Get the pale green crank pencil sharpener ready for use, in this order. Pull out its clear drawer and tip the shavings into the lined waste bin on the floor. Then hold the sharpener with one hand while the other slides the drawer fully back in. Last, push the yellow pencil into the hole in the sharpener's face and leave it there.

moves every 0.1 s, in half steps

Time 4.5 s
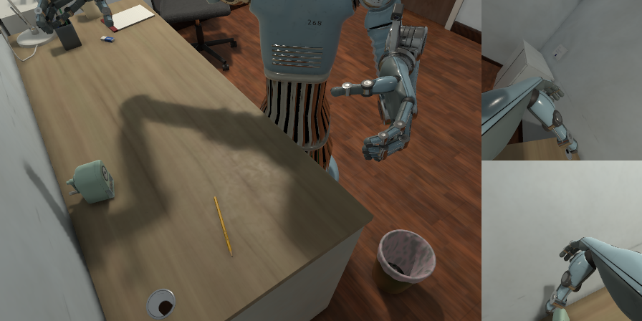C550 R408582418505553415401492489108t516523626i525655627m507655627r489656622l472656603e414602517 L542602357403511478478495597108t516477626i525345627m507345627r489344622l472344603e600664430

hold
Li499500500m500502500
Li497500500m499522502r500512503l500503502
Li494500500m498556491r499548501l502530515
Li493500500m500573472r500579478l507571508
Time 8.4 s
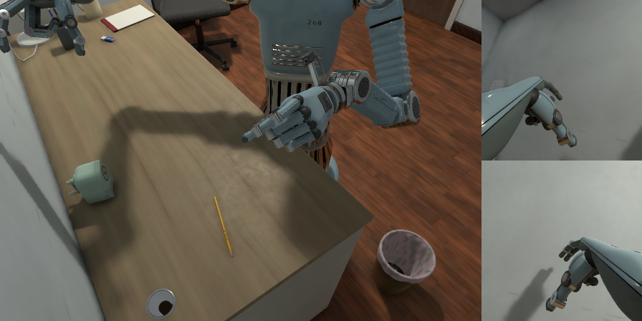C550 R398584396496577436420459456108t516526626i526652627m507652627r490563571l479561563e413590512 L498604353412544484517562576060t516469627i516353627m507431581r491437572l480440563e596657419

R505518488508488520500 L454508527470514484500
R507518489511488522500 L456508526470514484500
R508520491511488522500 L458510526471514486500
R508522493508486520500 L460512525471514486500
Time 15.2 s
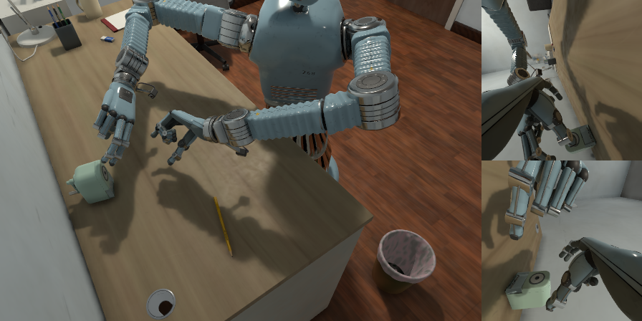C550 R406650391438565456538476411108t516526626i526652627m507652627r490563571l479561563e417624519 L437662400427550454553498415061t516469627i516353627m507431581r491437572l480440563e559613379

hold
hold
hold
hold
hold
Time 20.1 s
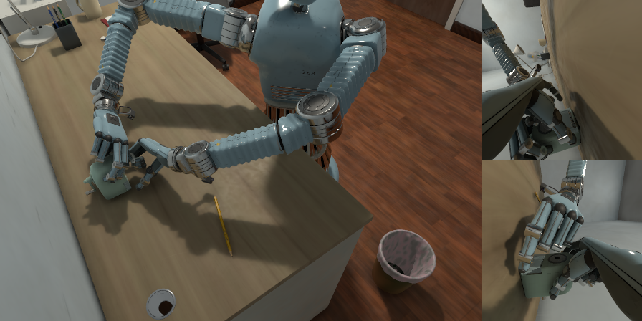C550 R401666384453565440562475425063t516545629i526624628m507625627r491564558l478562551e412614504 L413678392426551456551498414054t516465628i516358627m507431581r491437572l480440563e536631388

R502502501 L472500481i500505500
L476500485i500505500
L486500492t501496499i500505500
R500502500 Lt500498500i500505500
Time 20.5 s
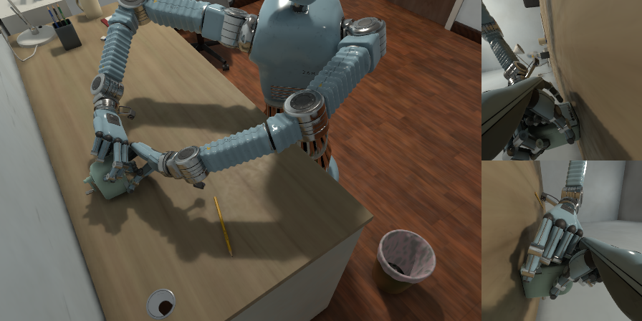C550 R401666384453565440562475425063t516545629i526624628m507625627r491564558l478562551e412614505 L409678389426550456550498413049t516463627i516365627m507431581r491437572l480440563e529634393

Lt500495500i500506500
Lt500495500i500506500
Lt500495500i500505500
Lt500495500i500505500
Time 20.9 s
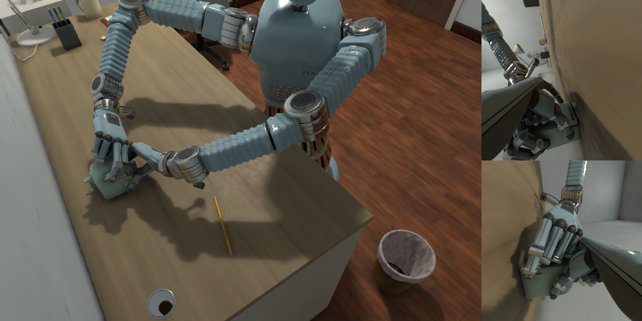C550 R401666384453565440562475425063t516545629i526624628m507625627r491564558l478562551e412614505 L409678389426550456550498413039t517457628i517372627m507431582r491437572l480440563e529634392

Lt500495500i500505500
Lt499495500i499505500
Lt499500500i500501500
Lt499493500i501511500m500501498r500500498l500500498
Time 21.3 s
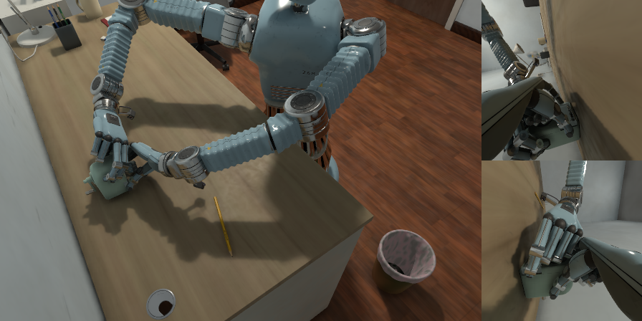C550 R401666384453565440562475425063t516545629i526624628m507625627r491564558l478562551e412614505 L409678389426550456550498414034t517453628i516374627m507431582r491437572l480440563e529634392

Lt500485501i502521499m500501496r500501496l501500496
Lt501478500i503528497
Lt500479500m500501496r500500496l501500496
Lt500478499i502528496m501501496r500500496l501500496
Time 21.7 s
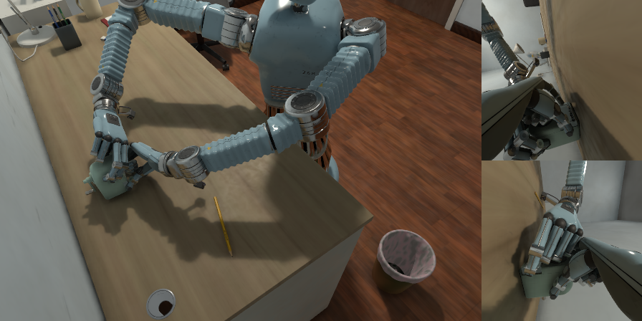C550 R401666384453565440561475425063t516545629i526624628m507625627r491564558l478562551e412614505 L409678389426550456550498414031t517451628i517377627m507431579r491437567l480439558e529634392

Li502528496r499500496
Lm501501496r499500496l501500497
Lr499500496l500500497
hold
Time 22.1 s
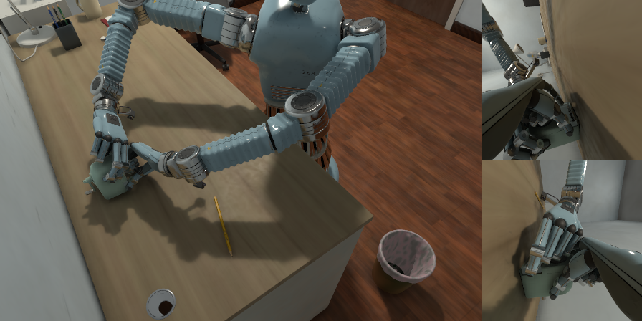C550 R401666384453565440561475425063t516545629i526624628m507625627r491564558l478562551e412614505 L409678389426550456550498414030t517451628i516377627m507431578r491438562l479439554e529634392

L503498500m500501496r500499497l500500497
L509498504
L520498510r500499498l500499498
L532498517m501501496r499498498
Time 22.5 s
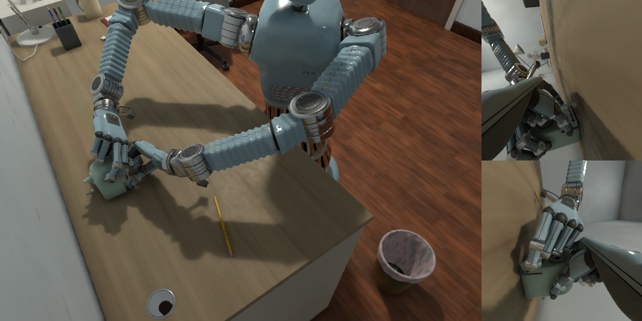C550 R401666384453565440562475425063t516545629i526624628m507625627r491564558l478562551e412614505 L412678390426550456550498414030t516451628i516377627m507431577r491437559l478439552e532633390

L540500523
L547500528
L549500527t500479497i503526494m500501496l501499499
L546498522t500475493i503522495m500501496
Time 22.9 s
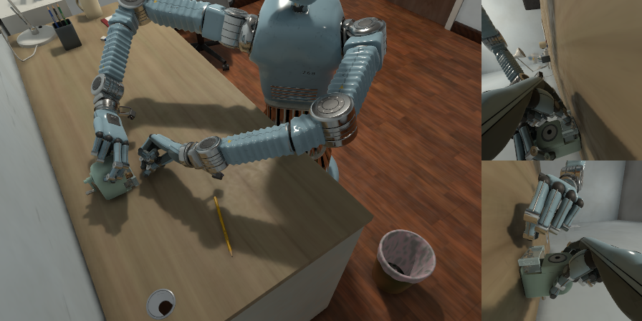C550 R401666384453565440561475425062t516546629i526625628m507625627r491564558l478562551e412615505 L422678396426550455551498414000t518429627i519406623m507429574r490436558l478438551e543630384

L536500522t497498500i498496504m500502500r500500503l501500502
R500502500 L519500512t497501500i498497506m500502507r500501514l502502512
Lt497500500
Lt498495499
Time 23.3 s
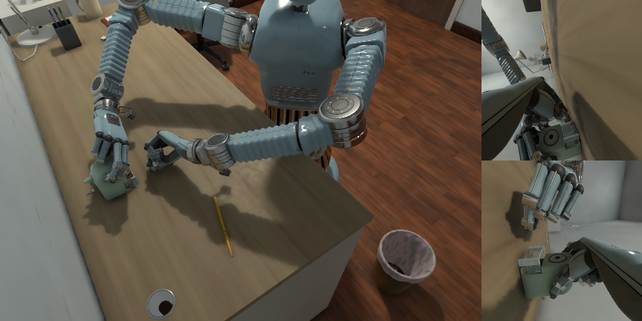C550 R401666384453565440562475425062t516546629i526625628m507625627r491564558l478562551e412614504 L425678398426550456550498414000t518424627i518404628m506431578r490437571l479440562e547629382

R500498500 L502500501500500500500t498498500i500502500
L502500501t498501499i501502499
Lt498500499
Lt498495499m499501503
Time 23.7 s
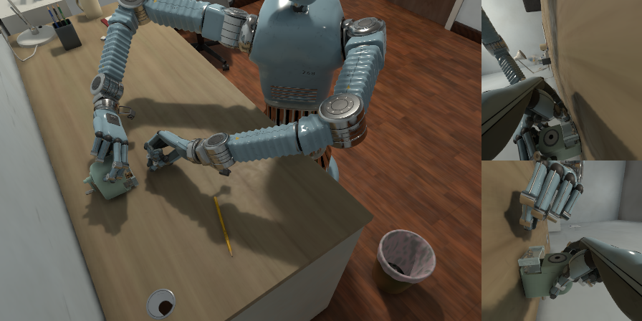C550 R401666384453565440561476425062t516546629i526624628m507625627r491564558l478562551e412614505 L425678398426550456550498414000t518424626i519405627m506431579r490437572l479440563e547629382

R502500501 Lt498497500i501502500
Rt500515499i498483498m500483498r499501499 Lt498497500
Lt499500500
Lt499495498i500502499r500500499l501500499
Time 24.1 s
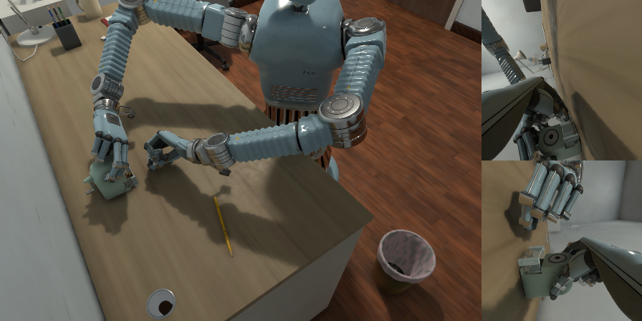C550 R401666384453565440562476425064t516544628i525624628m507625628r490564557l478562551e412614505 L425678398426550456550498414000t517422627i520406628m505431580r490437572l479440563e547629382

Li500502499m500501498r500500496l501500497
Lm500501496l501500496
Lm500501496r500500496
Li501502500m500501496r500500496l501500497
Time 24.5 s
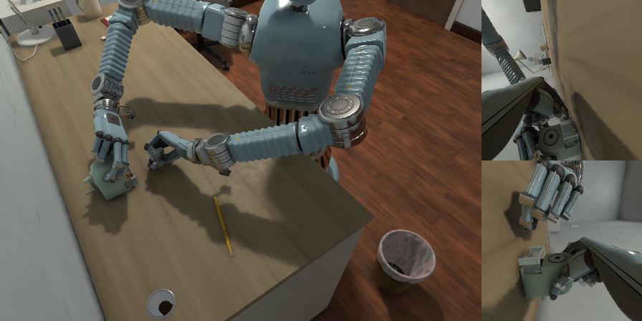C550 R401666384453565440562476425064t516544628i525624628m507625628r490564557l478562551e412614505 L425678398426550456550498414000t517420626i520406627m505431579r491437567l480439559e547629382

Lm499501497
L498498499t499503501i500495501r500500499l500500499
L496498499t499524504i500474504m499500500r500500503l500500502
L496500499t499540502i499456501m500500502r499499504l500499503
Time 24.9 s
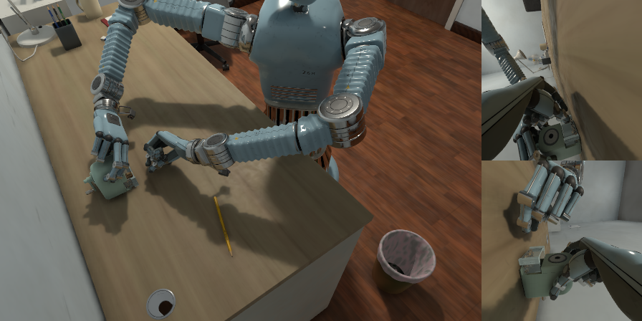C550 R401666384453565440562476425064t516544628i525624628m507625628r490564557l478562551e412614505 L425678398426550456550498414005t516433629i520391631m504431578r491437567l479439559e547629382

L497500498t500538500i499463500m500499503r499499504l501500502
L495500496t500525497i498474496r500500503l501500502
L495500496i498489497m500500502l501500502
L495500496r500500502
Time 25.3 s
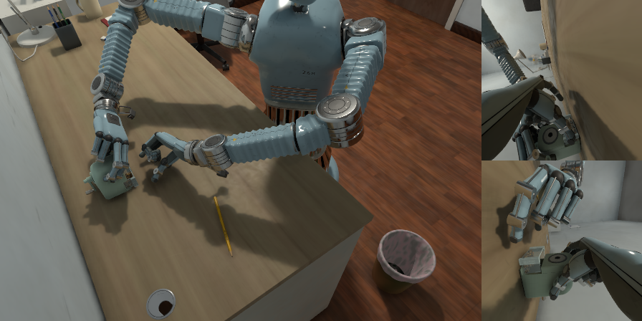C550 R401666384453565440562476425064t516544628i525624628m507625628r490564557l478562551e412614505 L424678397426550456550498414055t516465627i518357628m504431581r491437571l479439562e546629383

R501500498 L495498496i499498499m501501501l501500501
L495498496
L495500496i499500500m502500500
L497500498m502500500
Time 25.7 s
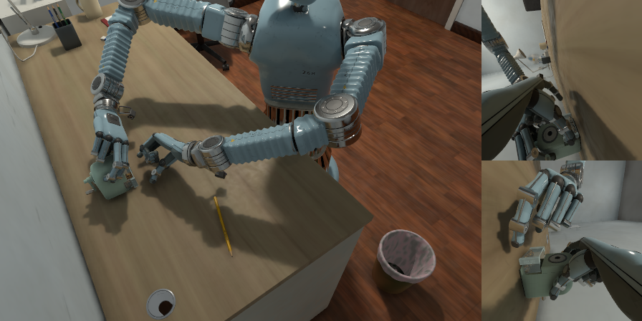C550 R401666384453565440562476425064t516544628i525624628m507625628r490564557l478562551e412614505 L423678396426550456550498414056t516466627i517356627m506431582r490437572l479439563e544629383

L497500498
L495498496
L495500496500502500500
L495500496
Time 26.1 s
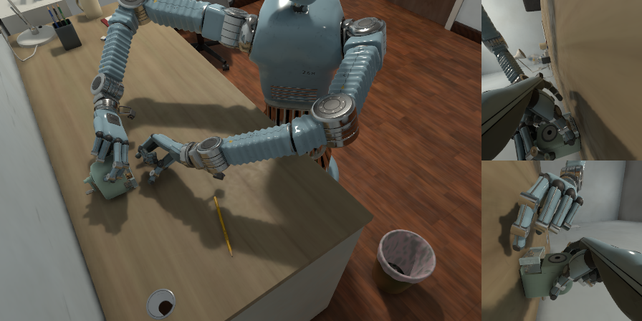C550 R401666384453565440562476425064t516544628i525624628m507625628r490564557l478562551e412614505 L422678396425550456550498413055t516466627i517356627m507431582r490437572l479439563e543630384

L494500498
L494498498
L495498496
L495500496
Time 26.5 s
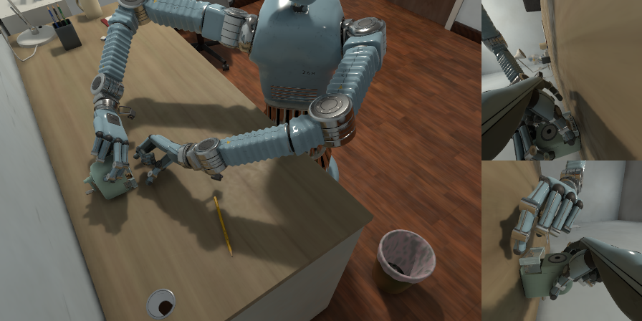C550 R401666384453565440562476425064t516544628i525624628m507625628r490564557l478562551e412614505 L420678395425550456549498413055t516466627i517356627m507431582r490437572l479439563e542630384

L495500496
L497500498
L497500498
L495500496
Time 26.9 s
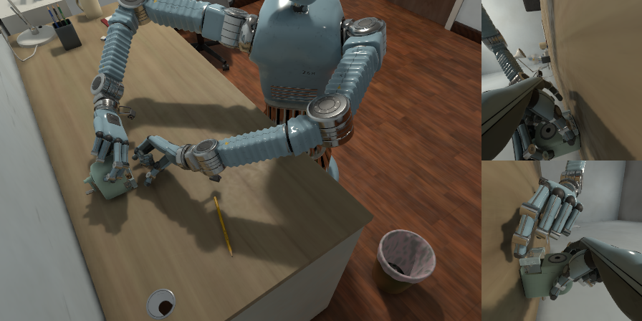C550 R401666384453565440562476425064t516544628i525624628m507625628r490564557l478562551e412614505 L419678394425550456549498413055t516466627i517356627m507431582r490437572l479439563e541631385

L495498496
L495498496
L495500496
hold
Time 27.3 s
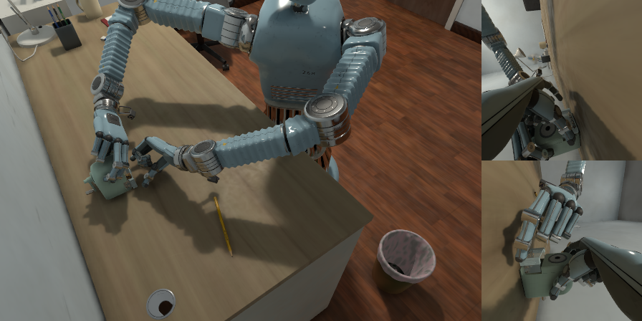C550 R401666384453565440562476425064t516544628i525624628m507625628r490564557l478562551e412614505 L418678394425550456549498413055t516466627i517356627m507431582r490437572l479439563e540631386

hold
L489498494t500499500i500503500
L478498489t500497500i500506500
L475500486
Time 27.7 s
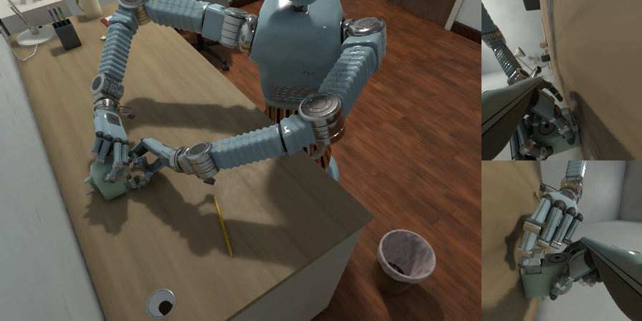C550 R401666384453565440562476425064t516544628i525624628m507625628r490564557l478562551e412614505 L415678392425550457549498413052t516464627i517361627m507431582r490437572l479439563e537632387

L480500487t500495500i500506500
Lt500495500i500506500
L496498499t500495500i500506500
Lt500495500i500506500
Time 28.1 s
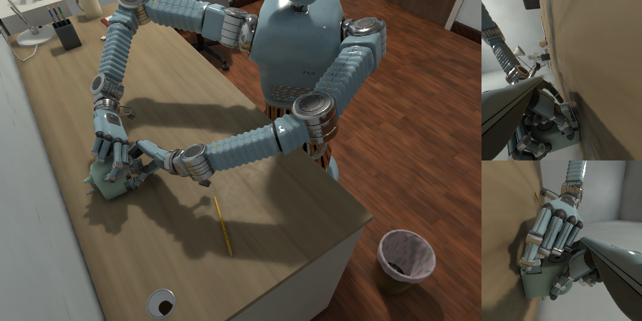C550 R401666384453565440562476425064t516544628i525624628m507625628r490564557l478562551e412614505 L413678391425550456549498413041t517457628i517368627m507431582r490437572l479439563e534633389

Lt500495500i500506500
Lt499495500i499506500
L503500500t499495500i499506500
Lt499500500i500501500
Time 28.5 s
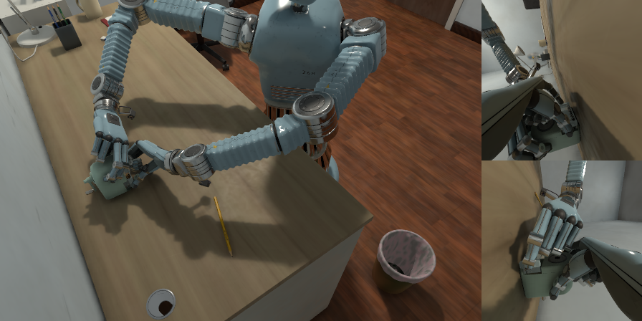C550 R401666384453565440562476425064t516544628i525624628m507625628r490564557l478562551e412614505 L413678391425550456549498413033t516452628i516373627m507431582r490437572l479439563e534633389

Lt500493500i501510500m500501498r500500498l501500499
Lt500485500i502520499m500501496r500501496l501500496
Lt501478499i503528497
Lm500501496r500500496l501500496
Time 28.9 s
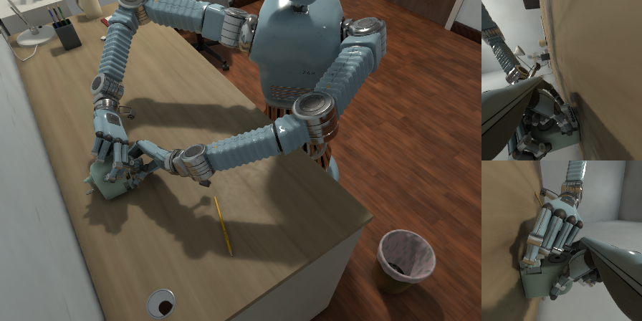C550 R401666384453565440562476425064t516544628i525624628m507625628r490564557l478562551e412614505 L413678391425550456550498413030t517449628i517376627m507430580r491438568l480439559e534633389

Lt501477499i503528496m500501496r500500496l501500497
Rt499517501i499484499m500484498 Lt500477499i502529496r500500496l501500497
Lm501501496r500500496l500500497
Lm501501496r499500496l500500497
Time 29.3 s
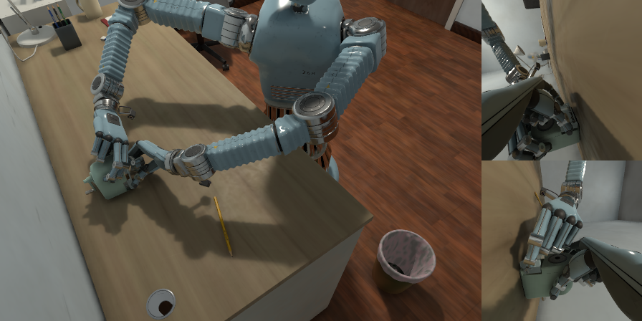C550 R401666384453565440561476425063t516545629i525624628m507625628r490564557l478562551e412614505 L413678391425550456550498413029t517449628i515377627m507431578r491438564l479439555e534633389

R500500500
Lm500501496r499500496l500500497
hold
Lr500499498l500499498
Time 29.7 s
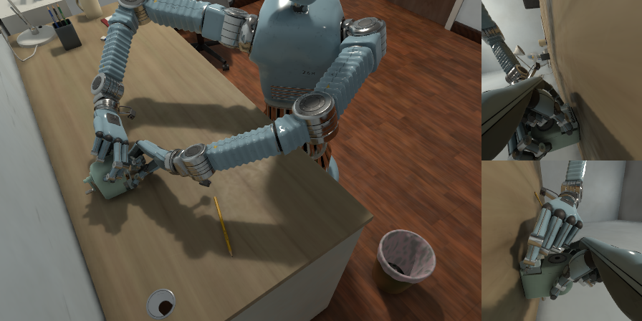C550 R401666384453565440561476425063t516545629i525624628m507625628r490564557l478562551e412614505 L413678391425550456550498413029t517449628i516377627m506431577r491438559l478438552e534633389

Lt500483500i503521498
Lt500494500i501507500m500500499l501500500
Lt500501500i500499500m500500501r500500501l500501501
Lt500503500i500497500
Lt500505500i500496500
Lt499508500i500491500m500500501r500500505l501500502
Lt499506499m501500502l502502505
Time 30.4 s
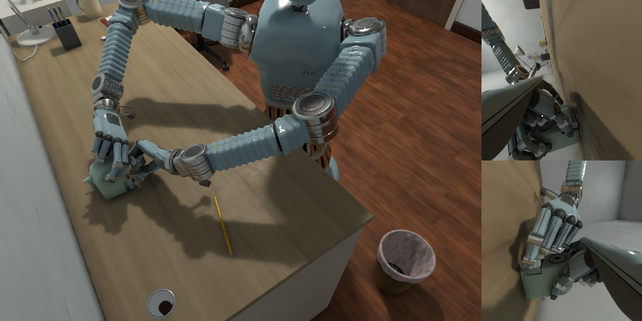C550 R401666384453565440561475425063t515545629i525624628m507625628r490564557l478562551e412614505 L413678391425550456550498413035t517453628i515373627m506431578r491438560l478439553e534633389

Lt499501500i500495500l502500507
Li501500500m500500502r499498505l501499504
Lr500499505l501499504
Lr500499505
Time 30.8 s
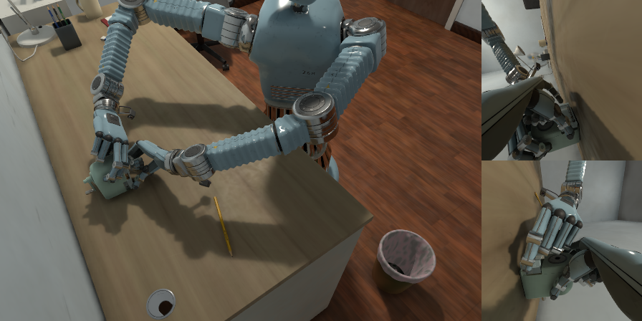C550 R401666384453565440562476425063t515545629i525624628m507625628r490564557l478562551e412614505 L413678391425550456550498413041t517456628i516367627m507431580r490437568l479439560e534633389

Lm500500501l501500502
Lr500500502l501500502
L497500500500502500500
L493500500
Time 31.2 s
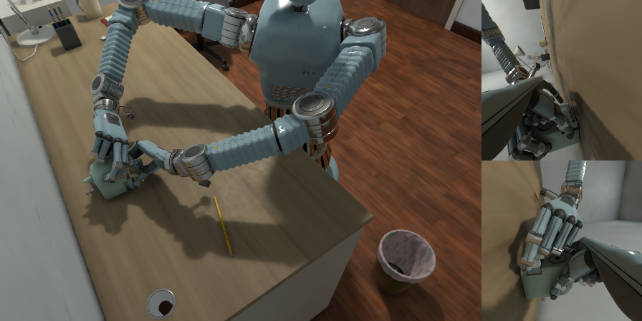C550 R401666384453565440562476425063t515545629i525624628m507625628r490564557l478562551e412614505 L413678391425550457549498413041t516456628i516367627m506431581r491437571l480439562e533633390

L493500500499502502500
L496500499
L498500499502502501500
hold
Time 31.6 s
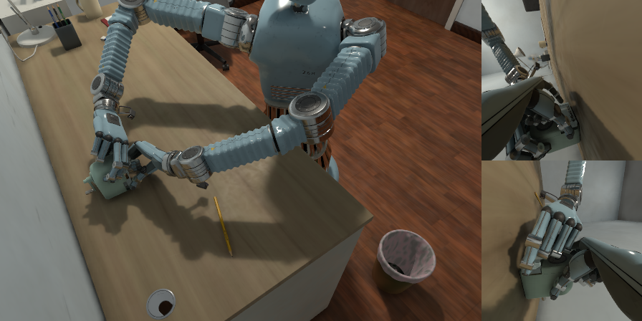C550 R401666384453565440562476425063t515545629i525624628m507625628r490564557l478562551e412614505 L411678390424550458548499412041t516456628i516367627m506431581r491437571l480440563e532634391

Rt501516500m499484498 L500500500500500500500
hold
Lt500497500i500505500
hold
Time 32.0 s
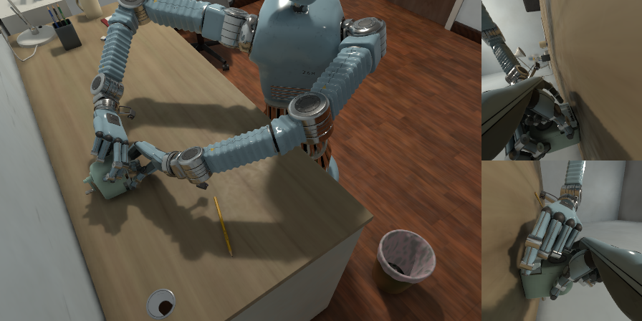C550 R401666384453565440562476425063t515545629i525624628m506625628r490564557l478562551e412614505 L411678390424550458548499412040t516456628i516367627m506431581r491437571l480440563e532634391

Lt500497500i500505500
Lt500496500i500505500
Li500505500
Lt499501500i500501500
